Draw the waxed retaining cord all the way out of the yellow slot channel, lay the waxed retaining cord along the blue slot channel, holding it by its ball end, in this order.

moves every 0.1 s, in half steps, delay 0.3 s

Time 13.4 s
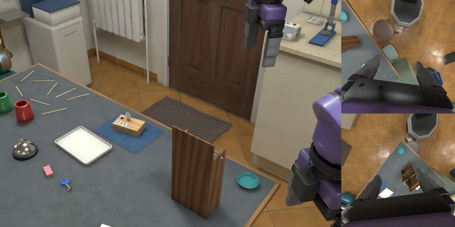C536 R549599447500600500521500402094e609556390 L550620340500600500521500402094e612564283

hold
R496502501500494500500
R487506501500486500500
R473514501500470500500
R456522504500454500497 L500500500
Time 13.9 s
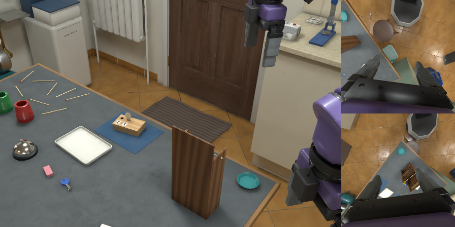C536 R549599447500600500521500402094e609556390 L550620340500600500521500402094e612564283

R443532506500438500500
R435538509499426501500
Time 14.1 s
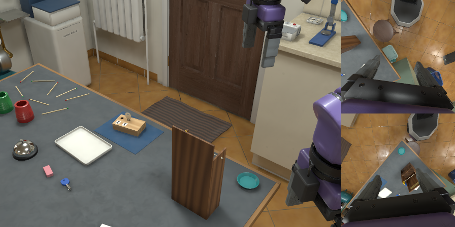C536 R547600447500600500527500404094e609555390 L550620340500600500521500402094e612564283

R432542506494422503500
R431544504490420504497
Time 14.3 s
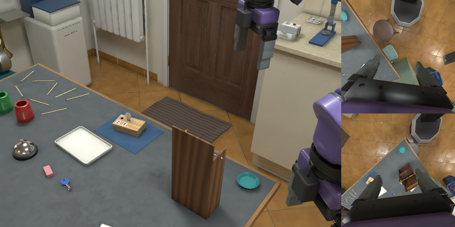C536 R543602448500600500542500409091e608555393 L550620340500600500521500402094e612564283

R434546502486420506500e463516571
R434548499483420509500
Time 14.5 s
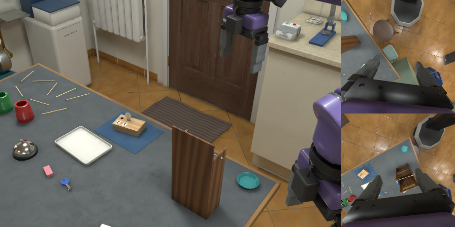C536 R537606448500600499563499422091e605555398 L550620340500600500521500402094e612564283

R435548497480420511500
R434550496477420514497
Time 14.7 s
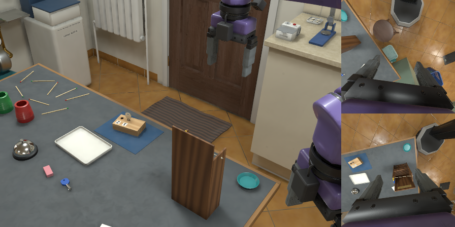C536 R530610449500600496581497441088e603556405 L550620340500600500521500402094e612564283

R436550496476420518500
R438552494475422520500
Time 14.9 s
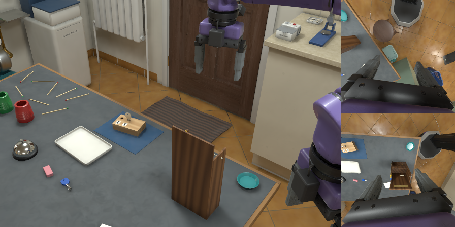C536 R524615448500599490593496464088e599558412 L550620340500600500521500402094e612564283

R439554493473424524500
R441556492472424528496e462572586
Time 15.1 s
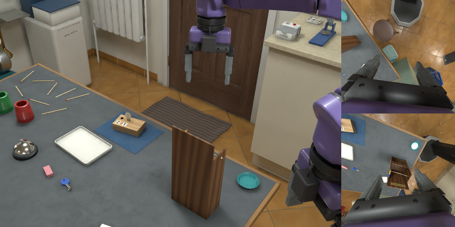C536 R518619448500598482599499490085e595561420 L550620340500600500521500402094e612564283

R441556492470426533500e463584588
R443554492468428535500e459590572
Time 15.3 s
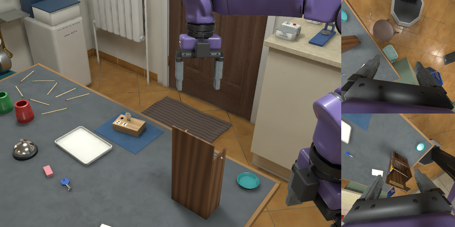C536 R511625447499596472598507521085e589569430 L550620340500600500521500402094e612564283

R448550493470434535500e458586545
R456546493473444535500e456576527
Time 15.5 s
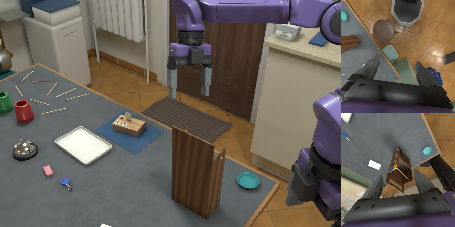C536 R507629446498594465591516538081e587572434 L550620340500600500521500402094e612564283

R467536493480458528500e466560514
R479524493486472520500e479544510
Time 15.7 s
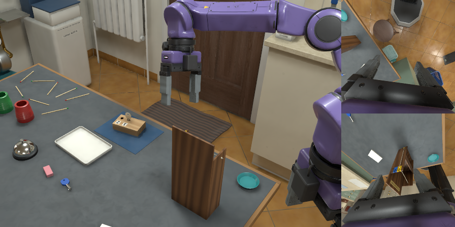C536 R502634446498589455578530555081e583581442 L550620340500600500521500402094e612564283

R489512497492484511500
R496504499496494507500
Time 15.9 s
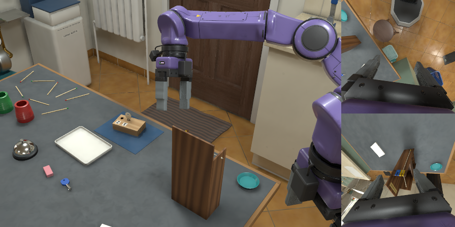C536 R497639445497584446560545566081e577591445 L550620341500600500521500402094e612564283

hold
hold
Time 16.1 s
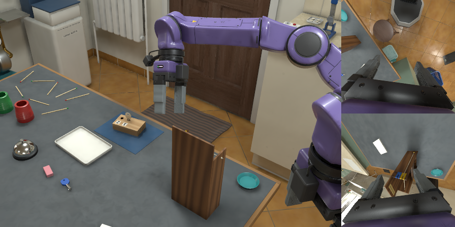C536 R496641445497582443554549568081e575594445 L550620340500600500521500402094e612564283

hold
hold
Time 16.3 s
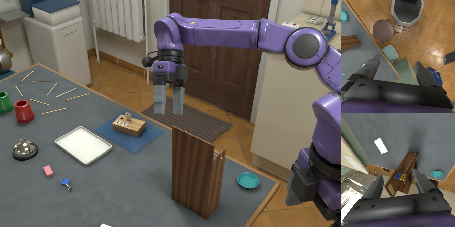C536 R495641445497582443553550568081e575594446 L550620340500600500521500402094e612564283

hold
R499498499
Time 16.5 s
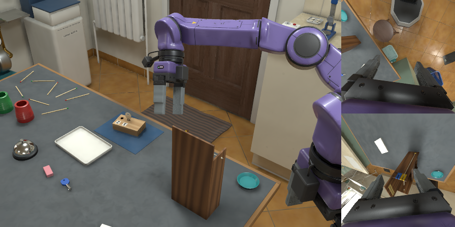C536 R495641445496582443553550568081e576594446 L550620340500600500521500402094e612564283

hold
R500498497
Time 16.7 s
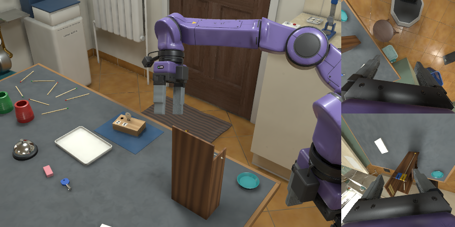C536 R495641445496582443553550568081e576594446 L550620340500600500521500402094e612564283

hold
hold
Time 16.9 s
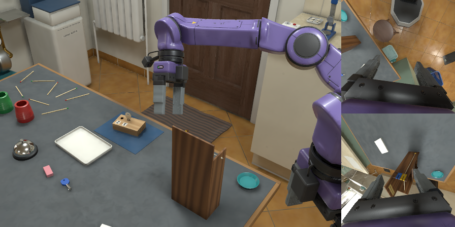C536 R495641445496582443553550568081e576594446 L550620340500600500521500402094e612564283

R500500500
R500500500500500500496
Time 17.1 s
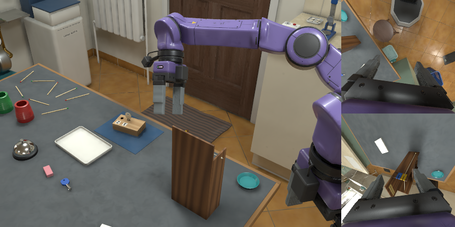C536 R495641444496582443553550568081e576594446 L550620340500600500521500402094e612564283

R501510499
R503526497497500500488
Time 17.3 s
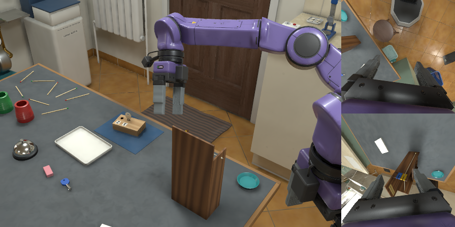C536 R495641444496582443553550568081e576594446 L550620340500600500521500402094e612564283

R506556497494500500500
R507588499493500501489e510536535
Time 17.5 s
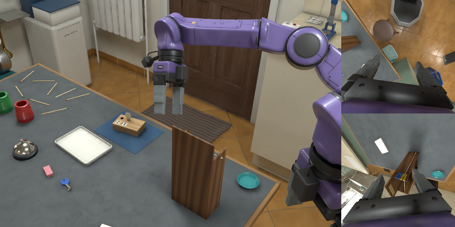C536 R495641444496582443553550568077e576594446 L550620340500600500521500402094e612564283

R510612499492498503500e513548541
R508622497490500504489e513554538
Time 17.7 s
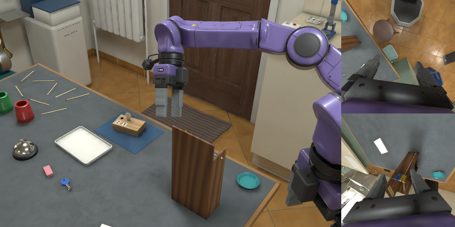C536 R496644444496581442553551568066e576594446 L550620340500600500521500402094e612564283

R510624496490500504500e507556530
R513624493490500504491e504562527
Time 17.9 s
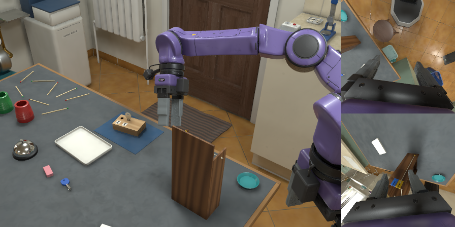C536 R496656444496579439553553566055e577600451 L550620340500600500521500402094e612564283

R513616493493500504500e503562523
R513604493493500504500e503558517
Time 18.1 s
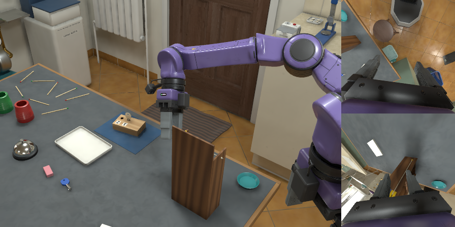C536 R497665444496578437552555565044e578602453 L550620341500600500521500402094e612564283

R510580496494500503500e501548510
R507556496494500503500
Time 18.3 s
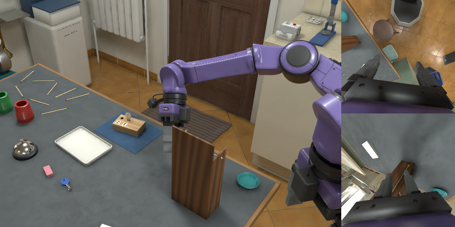C536 R498676443495576435551558563035e578608455 L550620340500600500521500402094e612564283

R503530497
R503512497499500501497
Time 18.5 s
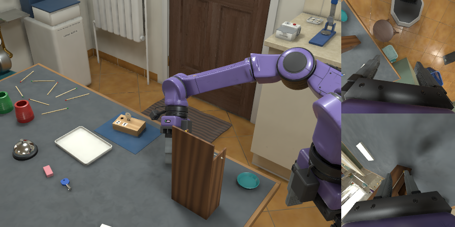C536 R499686442494574433550560562035e578613457 L550620340500600500521500402094e612564283

hold
hold
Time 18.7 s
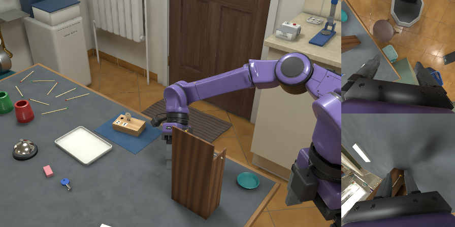C536 R500690442494573432550561561035e578617457 L550620341500600500521500402094e612564283

R500500500
hold
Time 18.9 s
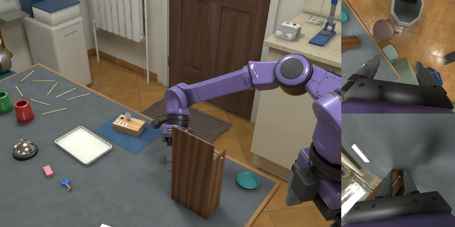C536 R500691442494573432550562561032e578618457 L550620340500600500521500402094e612564283

hold
hold
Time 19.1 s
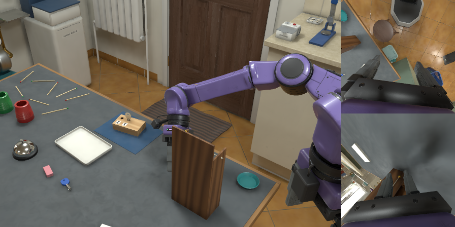C536 R500691442494573432550562561032e578618457 L550620340500600500521500402094e612564283

hold
R500506494499498499488
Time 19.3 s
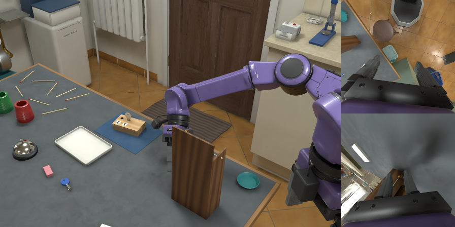C536 R500691442494573432550562561032e578618457 L550620340500600500521500402094e612564283

R500512486499496496500
R500518480497494494500
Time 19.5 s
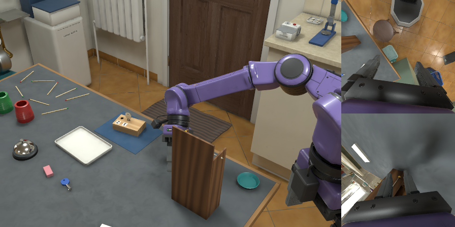C536 R500691442494573432550562561032e578618457 L550620340500600500521500402094e612564283

R500520477496494493500e484522484
R504520479494494494500
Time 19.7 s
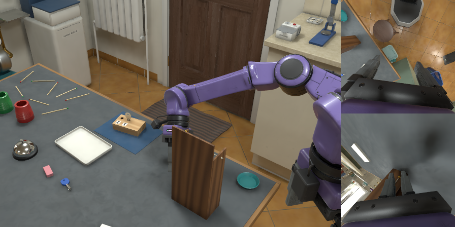C536 R500692441495573431550562561020e577618457 L550620340500600500521500402094e612564283

R506516483494496494500
R506510489
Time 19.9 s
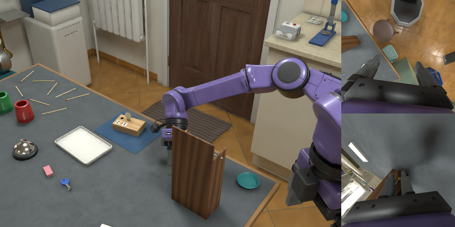C536 R500694439498572430550561562020e575621454 L550620340500600500521500402094e612564283

R504504490499498499500
hold
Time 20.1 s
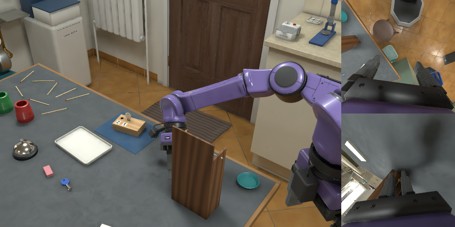C536 R500696437500571429550561561020e574622454 L550620340500600500521500402094e612564283

hold
hold
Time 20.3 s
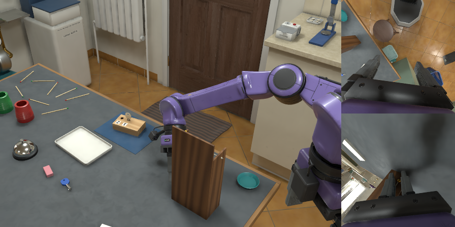C536 R501696436501570429550561561020e573623453 L550620340500600500521500402094e612564283

R500500500500500500481
hold
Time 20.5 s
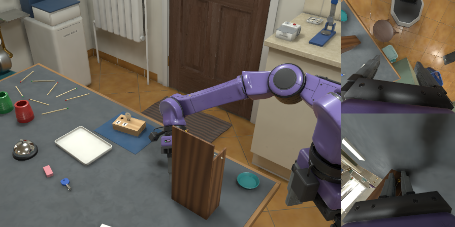C536 R501696436502570429550561561020e573623453 L550620340500600500521500402094e612564283

hold
hold
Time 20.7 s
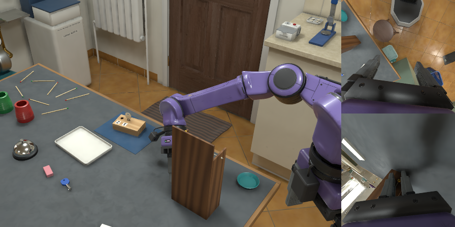C536 R501696436502570429550561561011e573623453 L550620340500600500521500402094e612564283

hold
hold
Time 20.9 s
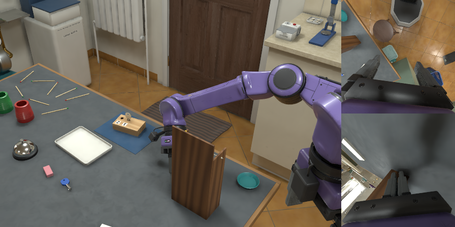C536 R501697436502570428550561561008e573623453 L550620340500600500521500402094e612564283

hold
R493496507503504503500
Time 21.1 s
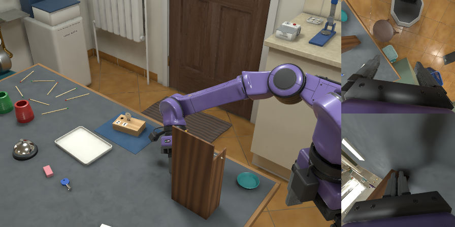C536 R501697436502570429550561561008e573623453 L550620340500600500521500402094e612564283

R482494516506508508500
R465488530509516517500e518498518
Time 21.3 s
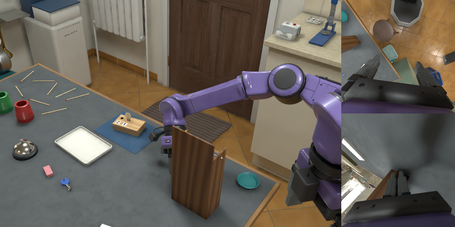C536 R501697436502570429550561561008e573623453 L550620340500600500521500402094e612564283

R452482542511522523500e524500524
R442474552516526527500e527492524
